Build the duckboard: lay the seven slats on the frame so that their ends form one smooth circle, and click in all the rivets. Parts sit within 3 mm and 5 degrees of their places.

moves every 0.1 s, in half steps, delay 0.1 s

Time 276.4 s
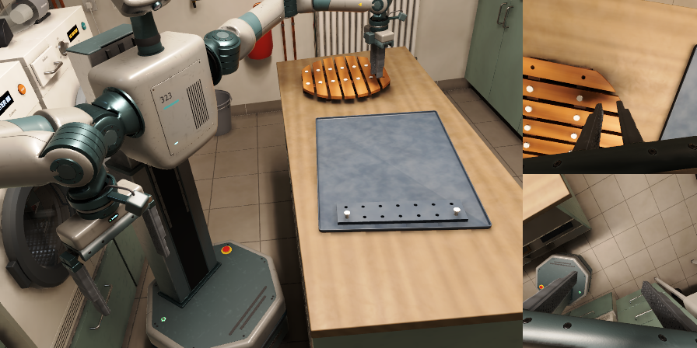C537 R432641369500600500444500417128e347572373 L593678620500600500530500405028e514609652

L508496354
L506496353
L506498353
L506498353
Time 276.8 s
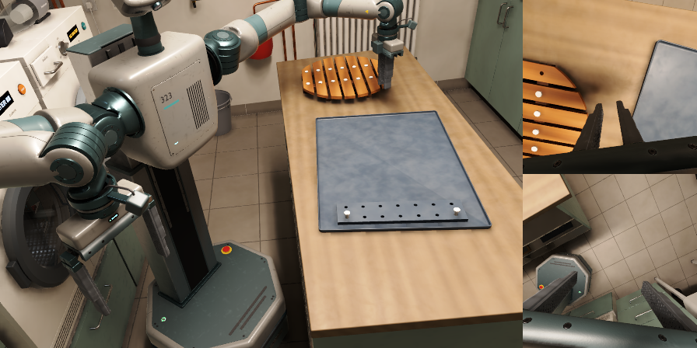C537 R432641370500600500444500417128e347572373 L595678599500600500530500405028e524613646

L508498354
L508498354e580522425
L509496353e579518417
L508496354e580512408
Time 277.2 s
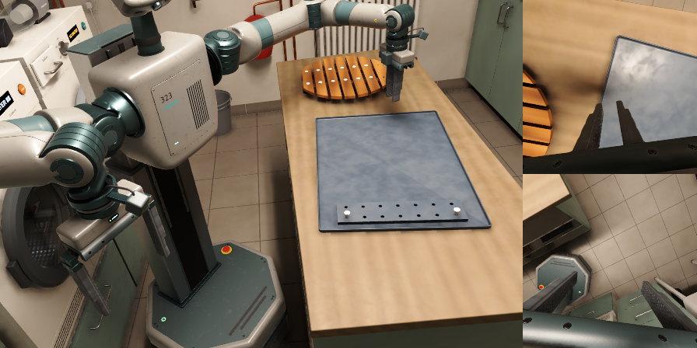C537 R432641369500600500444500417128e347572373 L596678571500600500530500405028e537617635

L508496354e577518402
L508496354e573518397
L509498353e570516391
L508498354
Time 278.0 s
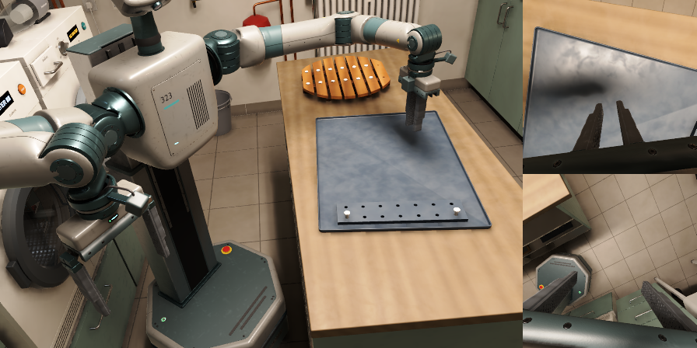C537 R432641369500600500444500417128e347572373 L599678523499600500530500405028e560622600

L508496354
L508496354
L508498354
L507498356
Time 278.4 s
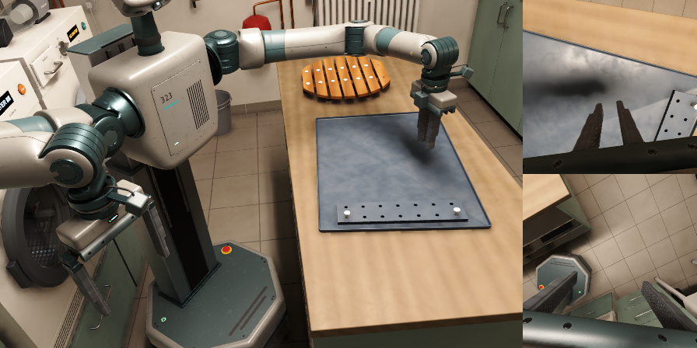C537 R432641369500600500444500417128e347572373 L601678501499600500530501405028e566623578

L508498357
L508498357
L510502355
L508508357
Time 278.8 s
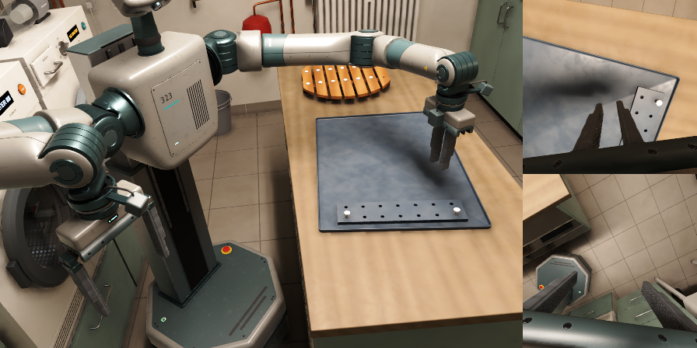C537 R432641369500600500444500417128e347572373 L602678477499600500530501405028e568622554

L510522363
L508534378
L506546410
L503546446
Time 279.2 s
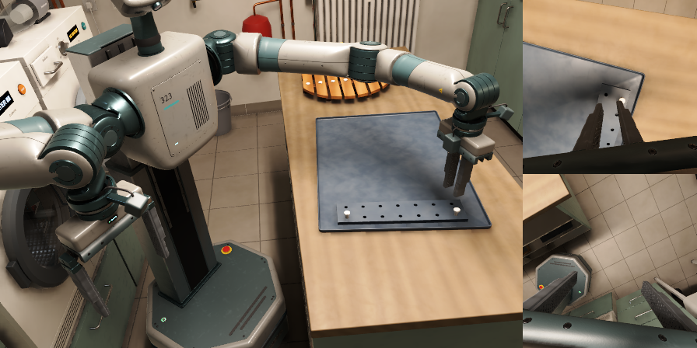C537 R432641369500600500444500417128e347572373 L603682451499600500530501405028e563621528

L503536476
hold
hold
hold
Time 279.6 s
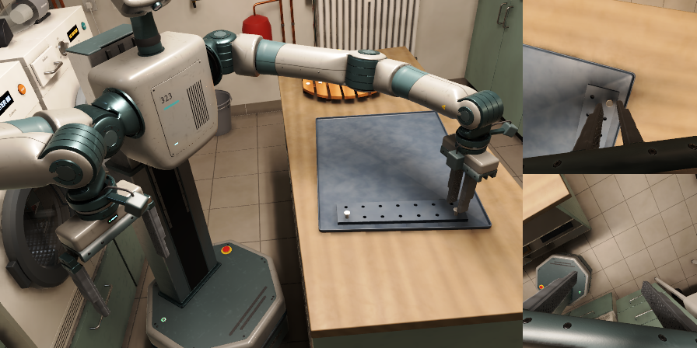C537 R432641369500600500444500417128e347572373 L604687446499600500530500405028e560623519

hold
hold
hold
L499498506
L500498507
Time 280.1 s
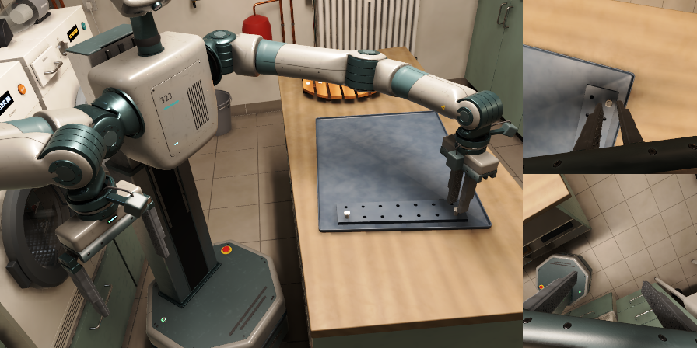C537 R432641369500600500444500417128e347572373 L604687446500600500530500405028e560624519

hold
hold
L498498503
hold
hold
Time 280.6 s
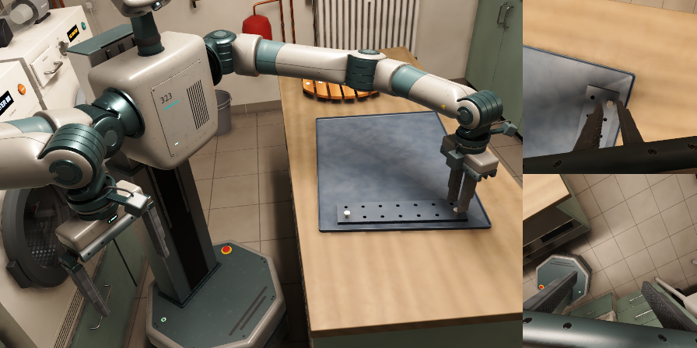C537 R432641369500600500444500417128e347572373 L604687446500600500530500405028e560624520

L500518504
L501534503
L501540503
L501528503
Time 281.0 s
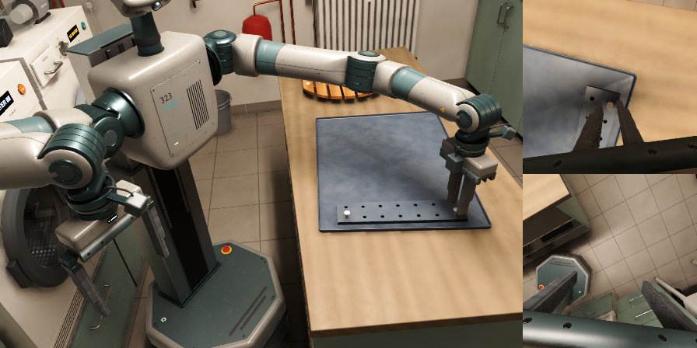C537 R432641369500600500444500417128e347572373 L604691447500600500530500405028e560625520

hold
L498502503
hold
L498500503500500500472
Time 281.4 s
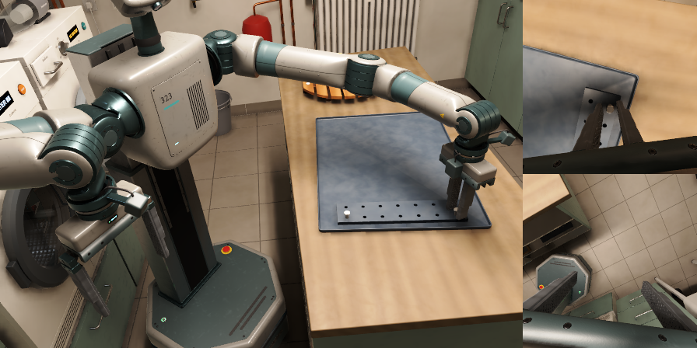C537 R432641369500600500444500417128e347572373 L604693447500600500530500405028e560627520

hold
hold
hold
L499488502
L499472502
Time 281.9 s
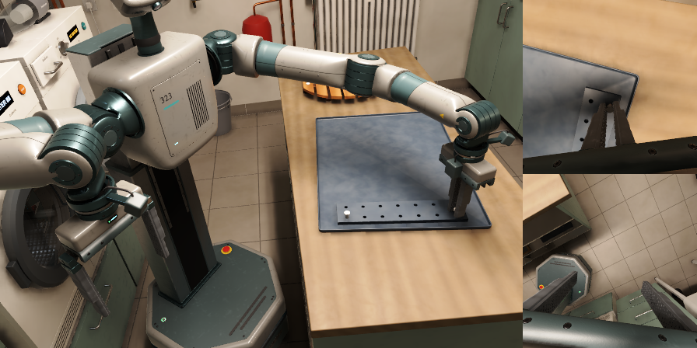C537 R432641369500600500444500417128e347572373 L604693447500600500530500405014e560627519

L498446515
L498424537
L498422572
L499436605
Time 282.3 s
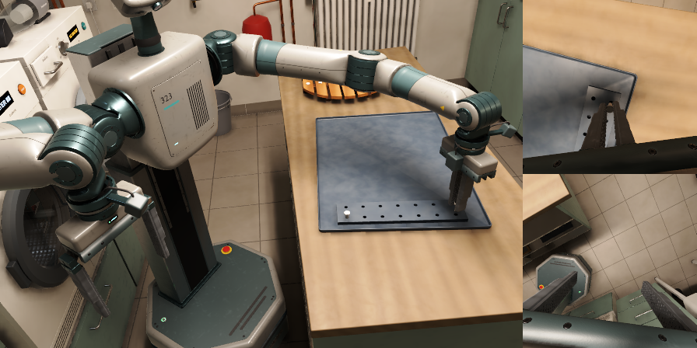C537 R432641369500600500444500417128e347572373 L604687448500600500530500405014e561624522

L500458629
L499478643
L498490647
L497498649
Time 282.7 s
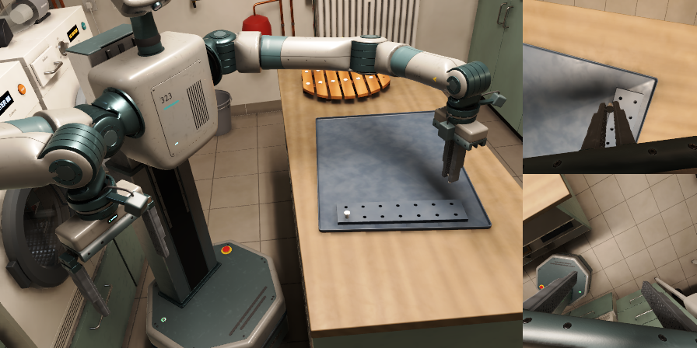C537 R432641369500600500444500417128e347572373 L605678466501600500530499405014e567621543

L497500649
L497500649
L498500647
L498500647
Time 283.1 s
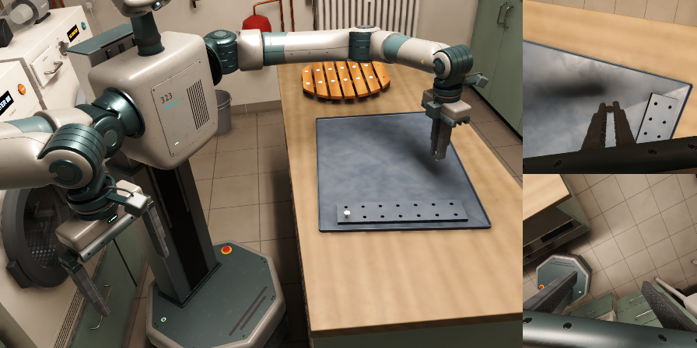C537 R432641369500600500444500417128e347572373 L605678490500600500530500405014e568623567

L497500646
L497500646
L498500644
L499498645
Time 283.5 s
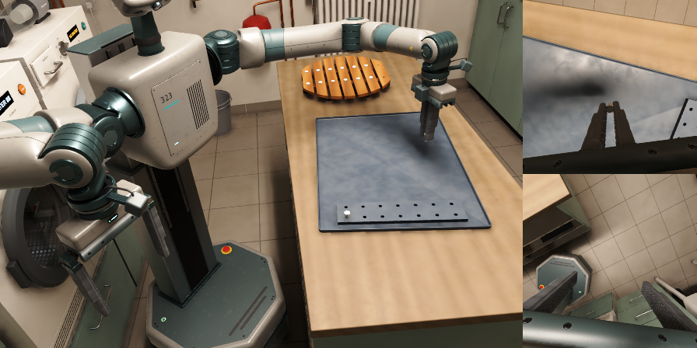C537 R432641369500600500444500417128e347572373 L605678511500600500530500405014e564623588

L498498644
L497500646
L498500644
L498498644
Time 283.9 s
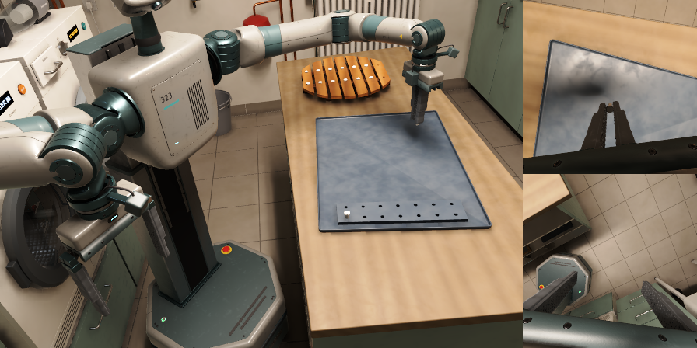C537 R432641369500600500444500417128e347572373 L605678535500600500530500405014e556622607

L498498644
L498498644
L498498644
L498498644
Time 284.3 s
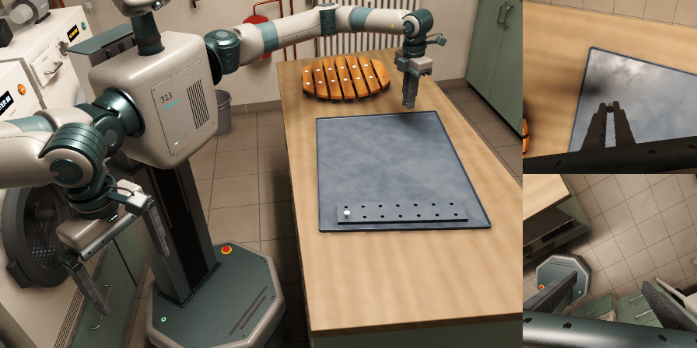C537 R432641369500600500444500417128e347572373 L605678559500600500530500405014e547620623

L498498644
L498498644
L498498644
L498498644
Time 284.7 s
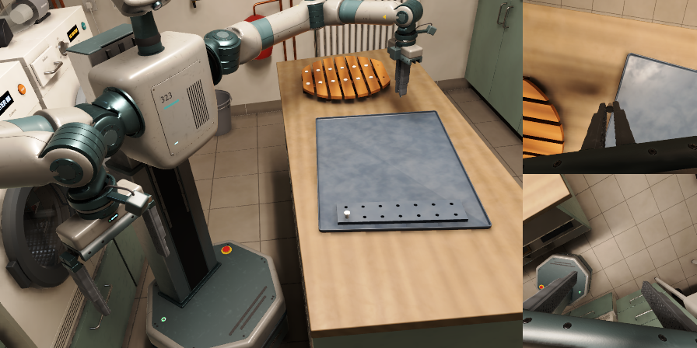C537 R432641370500600500444500417128e347572373 L605679586499600500530500405014e536617635

L498498644
L498498644
L498498644
L498498644
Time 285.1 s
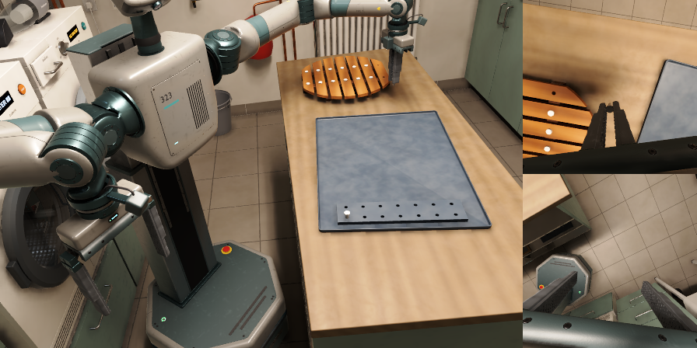C537 R432641370500600500444500417128e347572373 L605679607499600500530500405014e527614643

L498498644
L498498644e477496519
L496498643e485500512
L497500642e491504506
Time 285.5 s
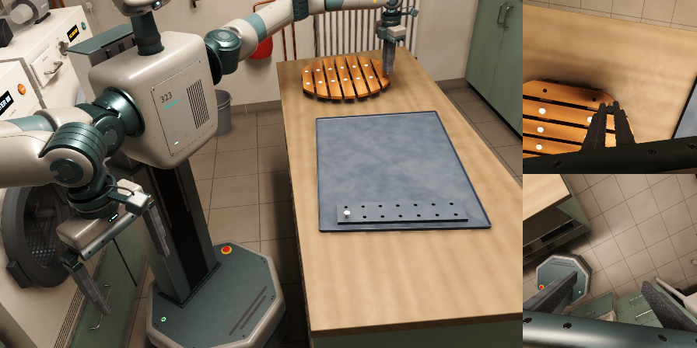C537 R432641370500600500444500417128e347572373 L606679634499600499530500405014e522612647

L497504642
L497508637
L497514618
L497520588
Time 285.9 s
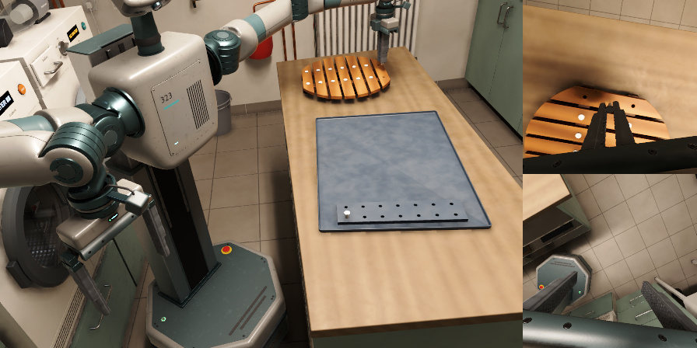C537 R432640370500600500444500417128e347572373 L606680657499600499530499405014e522612647

L499520556
hold
L498504511
hold
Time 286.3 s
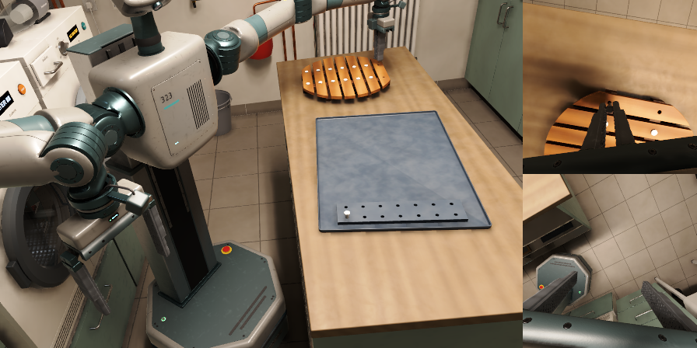C537 R432641370500600500444500417128e347572373 L606683669499600499530500405014e524613645

hold
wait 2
L498496496
L497496493
hold
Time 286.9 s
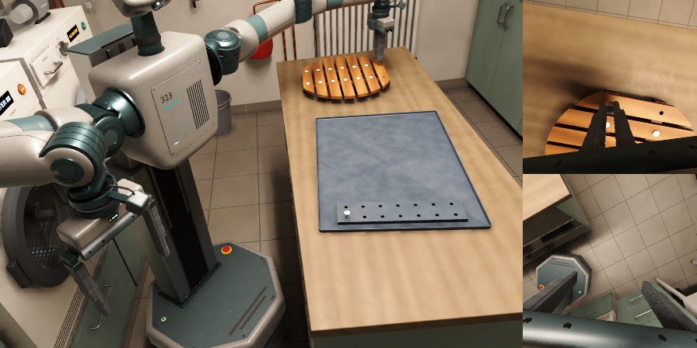C537 R432641370500600500444500417128e347572373 L606683669499600500530500405014e524613645

hold
L497496501498500499500
hold
hold
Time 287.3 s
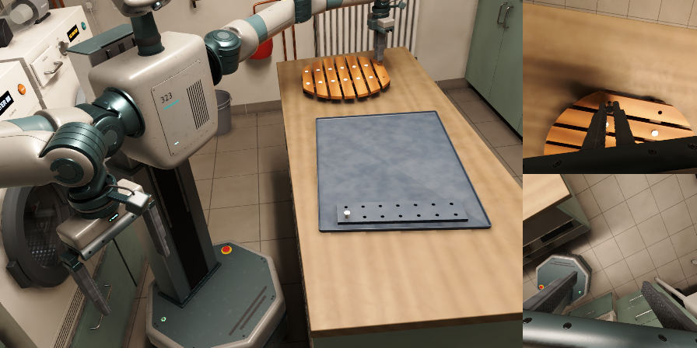C537 R432641370500600500444500417128e347572373 L606683669500600500530500405014e524613646

L496502500
L496508500
L494512501
L497514501
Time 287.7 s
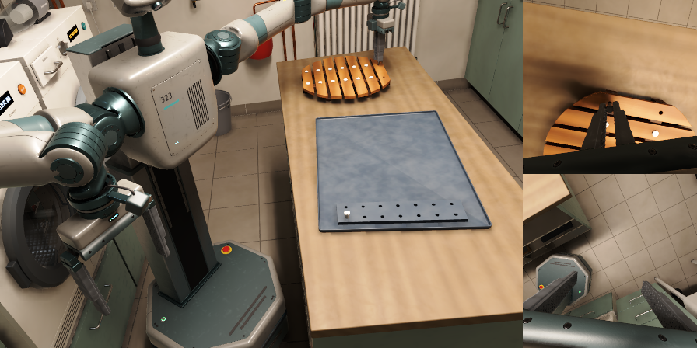C537 R432641370500600500444500417128e347572373 L605684669500600499530500405014e524613646

L497516501
L497516501
L497512501
hold
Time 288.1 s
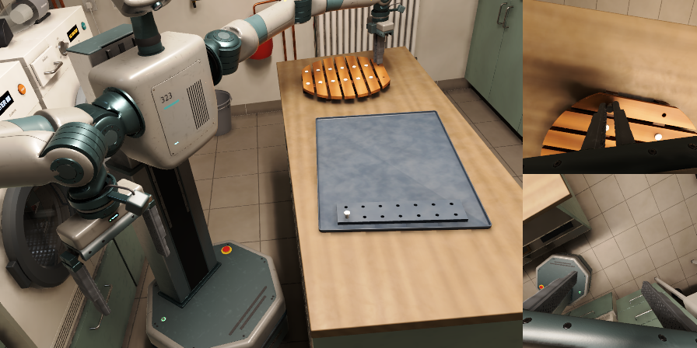C537 R432641370500600500444500417128e347572373 L605687669500600499530499405014e524614646

L498500499501500498500
hold
hold
hold
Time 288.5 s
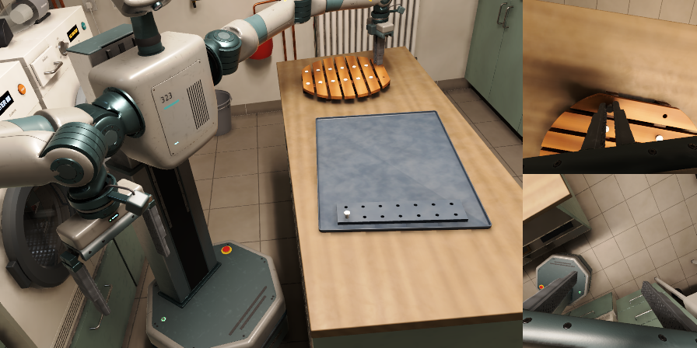C537 R432641370500600500444500417128e347572373 L605688669500600500530500405014e524614646

L496498500500500500510
L498496499500500500508
L498482499
L501470498
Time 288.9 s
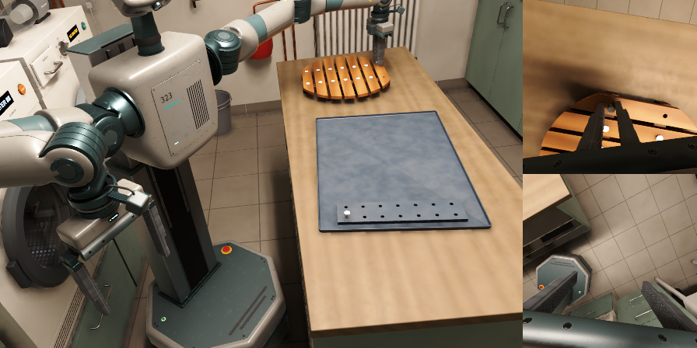C537 R432641370500600500444500417128e347572373 L605688669500600500530500405022e524614646

L501468498
L498478499500500500485
hold
L497500501
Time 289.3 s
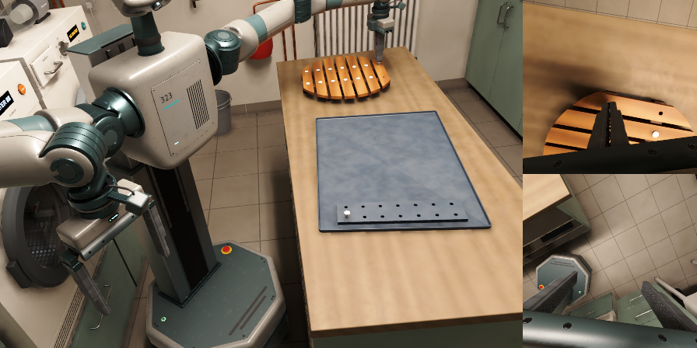C537 R432641370500600500444500417128e347572373 L606684669500600500530500405003e524613646

L497510501
L497522501
L498530499
L498534499
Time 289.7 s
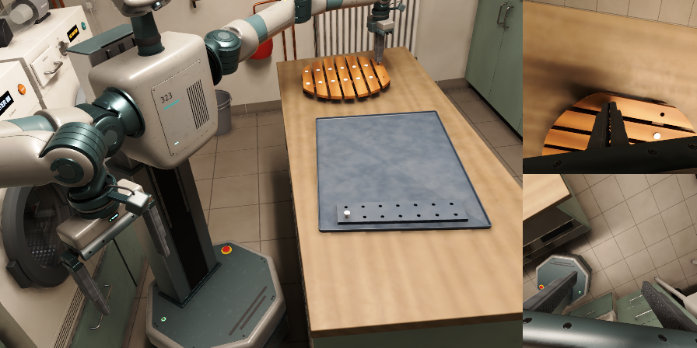C537 R432641370500600500444500417128e347572373 L606686669500600500530500405003e524613646

L498528499
L500524500
hold
hold
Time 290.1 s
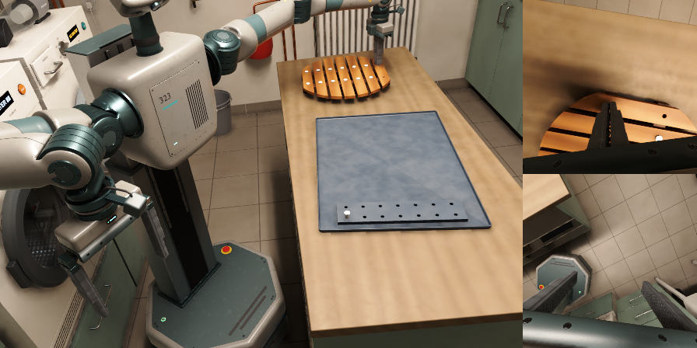C537 R432641369500600500444500417128e347572373 L605688669501600500530500405003e524614646

L501506503
L499496502
L501494503
L500492500500500500519
L498494499
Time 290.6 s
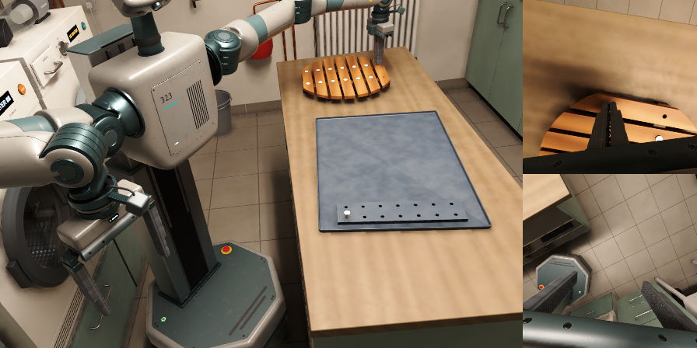C537 R432641370500600500444500417128e347572373 L606688669500600500530500405003e524614646

L497496498
L496502500
L497508501
hold
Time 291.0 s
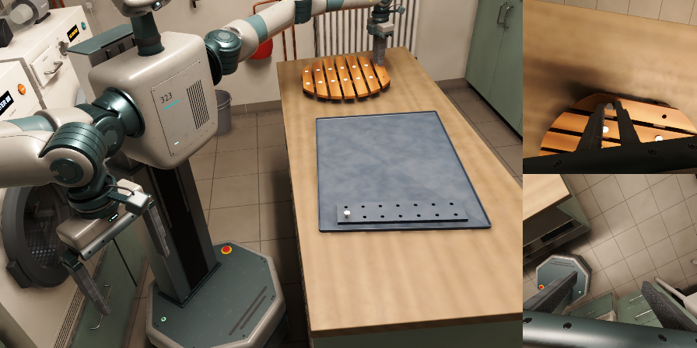C537 R432641370500600500444500417128e347572373 L606688669500600500530500405022e524614646

L498502499500500500478
hold
L498494499
hold
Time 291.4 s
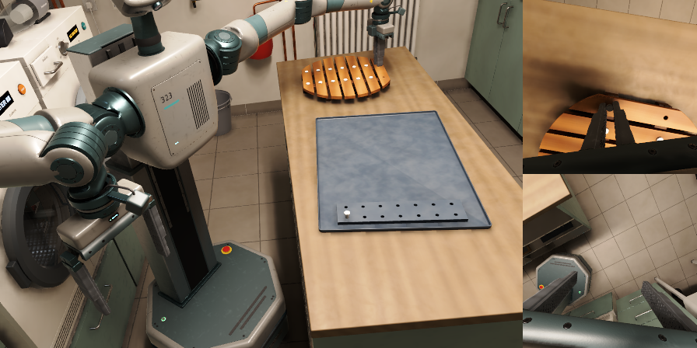C537 R432641370500600500444500417128e347572373 L606689669500600500530500405014e524614645

L498492499
hold
hold
L498490499501500498514
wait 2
L496496500500500500500
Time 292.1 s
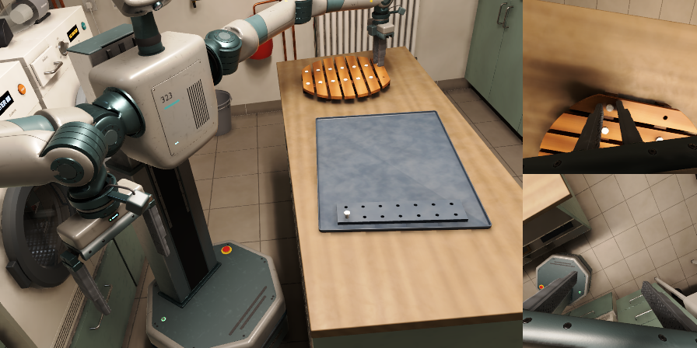C537 R432640370500600500444500417128e347572373 L606688669500600500530500405028e524614646

L496496500
L495476497
L493454489
L483442454
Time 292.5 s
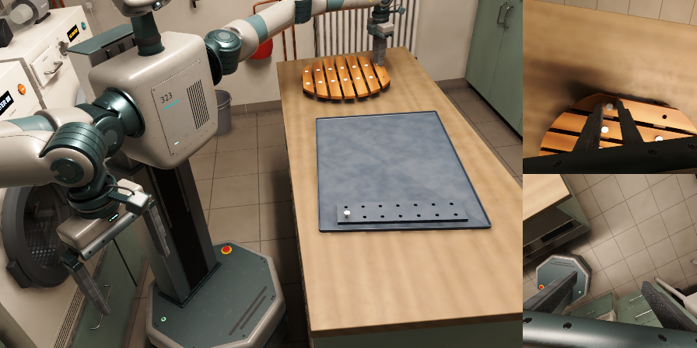C537 R432641370500600500444500417128e347572373 L606688669500600500530500405028e524614646

L472446417
L461462384e447486536
L456476369
L453490363
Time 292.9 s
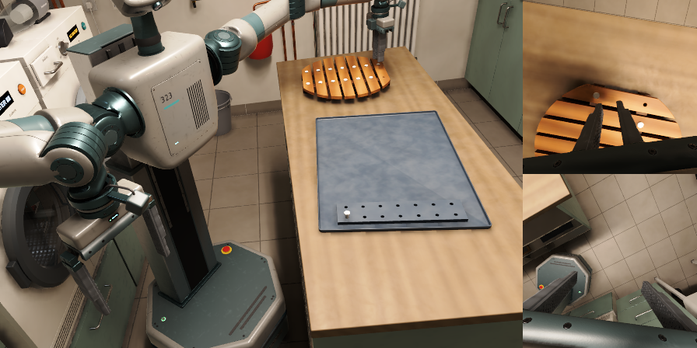C537 R432641370500600500444500417128e347572373 L602679658500600501530501405028e517610650

L454496358
L454498358
L454498358
L453498360
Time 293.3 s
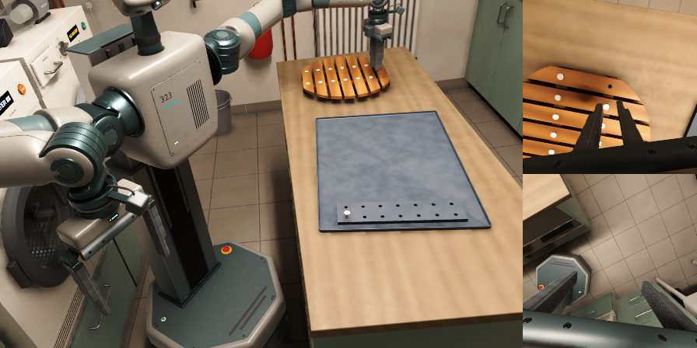C537 R432641370500600500444500417128e347572373 L596678639501600501530501405028e512609653

L454498358
L455498359
L455498359
L454500358
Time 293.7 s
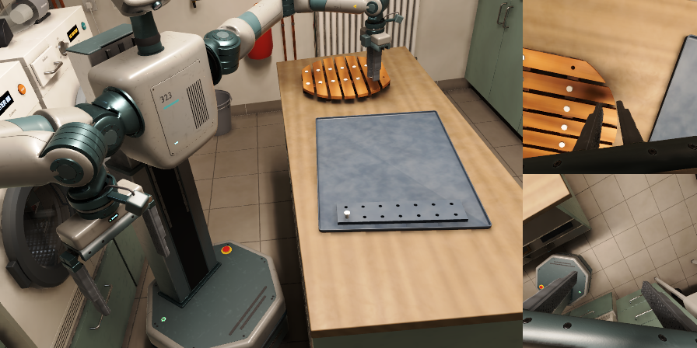C537 R432641370500600500444500417128e347572373 L588678613501600501530501405028e513609653

L454498358
L454498358
L454498361
L454498361
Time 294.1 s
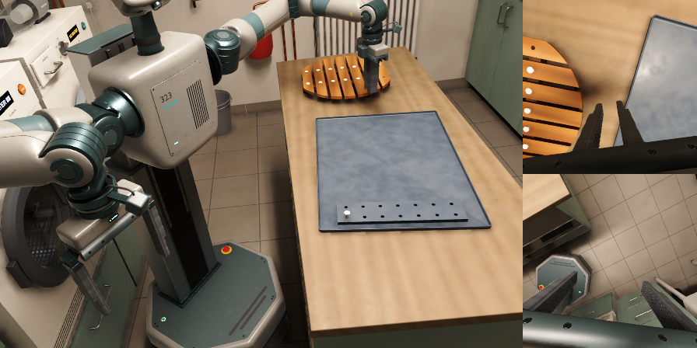C537 R432641370500600500444500417128e347572373 L581678590501600501530500405028e519611649

L456498362
L456498362
L456498362e583526427
L454498361e584522421
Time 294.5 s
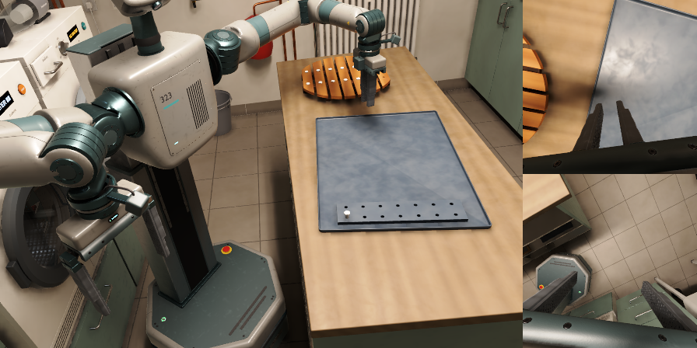C537 R432641369500600500444500417128e347572373 L574678570501600501530500405028e531615640

L454498361
L453498363499500502500
L455498364
L455498364
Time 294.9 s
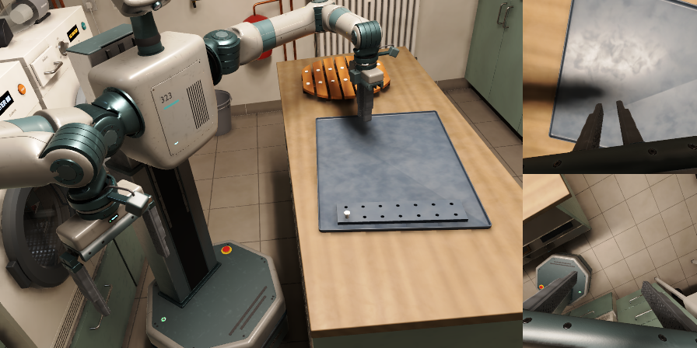C537 R432641369500600500444500417128e347572373 L566678544500600500530500405028e545619626

L455498364
L455498364
L455498364e561514359
L455498364e554510352
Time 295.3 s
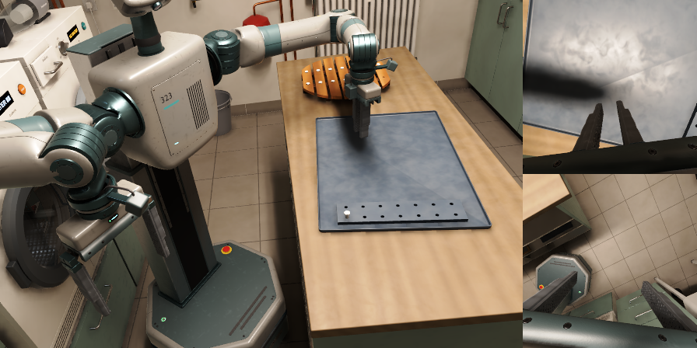C537 R432641369500600500444500417128e347572373 L559678521500600500530500405028e557623605

L456498362e546508354
L456498362e537506349
L455498364
L455498364
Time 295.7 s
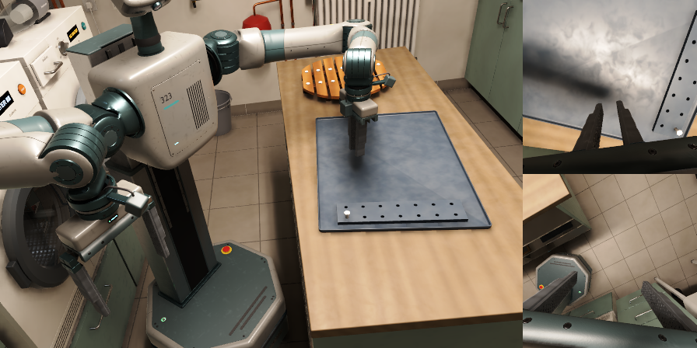C537 R432641369500600500444500417128e347572373 L551678498500600501530501405028e565624581

L455498364
L457502365
L456508367
L459522373
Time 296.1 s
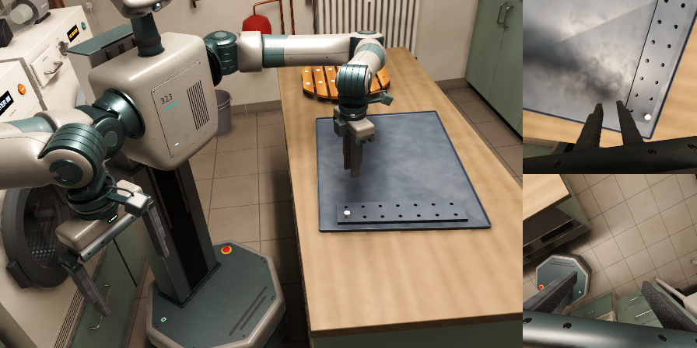C537 R432641369500600500444500417128e347572373 L544678476500600501530501405028e568625555

L463534385
L473544415
L482546449
L492534479
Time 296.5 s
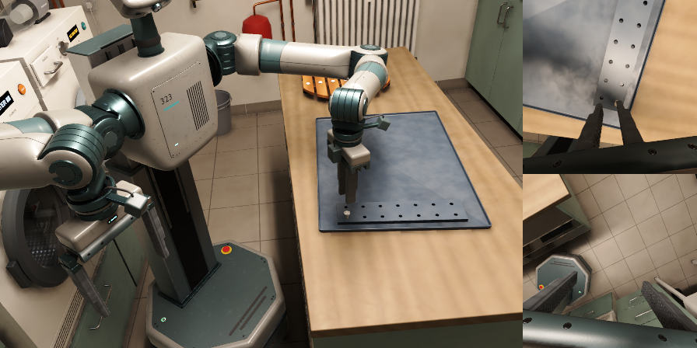C537 R432641369500600500444500417128e347572373 L538682457499600501530501405028e565628535

L497518493
hold
L499500502
hold
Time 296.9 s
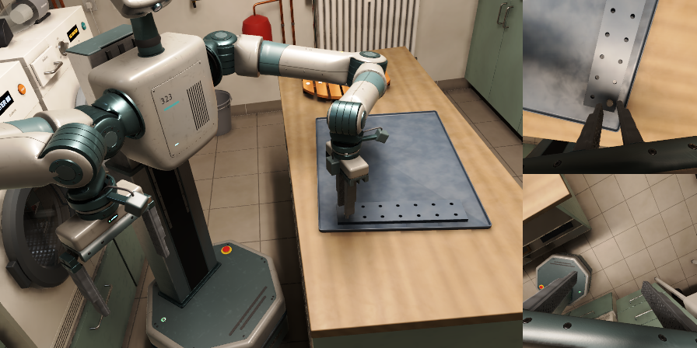C537 R432641369500600500444500417128e347572373 L537687453500600500530500405028e564631532

hold
hold
hold
L500498507
hold
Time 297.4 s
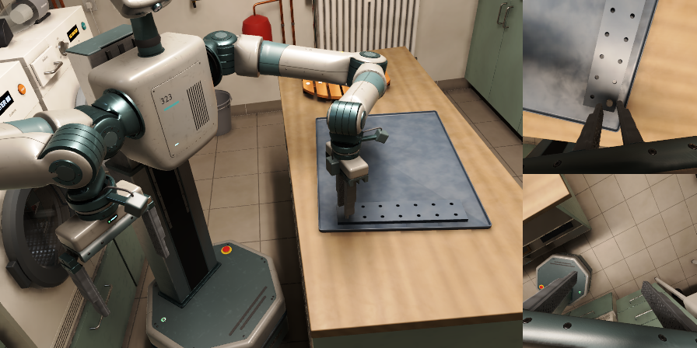C537 R432641369500600500444500417128e347572373 L537687452500600500530500405028e564631532

hold
L500500504
hold
hold
hold
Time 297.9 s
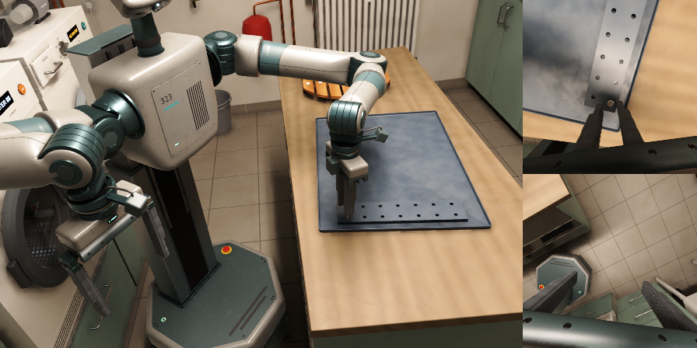C537 R432641369500600500444500417128e347572373 L537687453500600500530500405028e564631533

L501518503
L503534502
L503540502
L502528501
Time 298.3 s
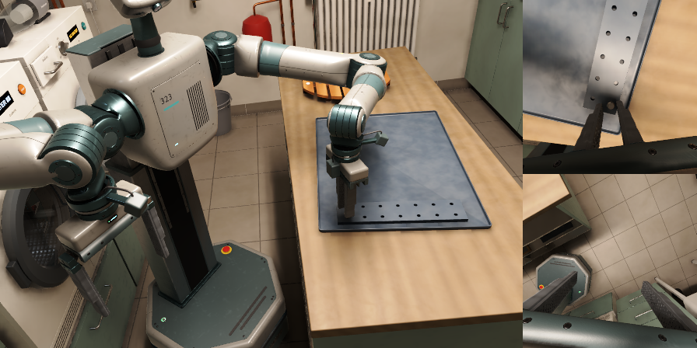C537 R432641369500600500444500417128e347572373 L537691453500600500530500405028e564632533

hold
L499504502
hold
L501500503500500500472
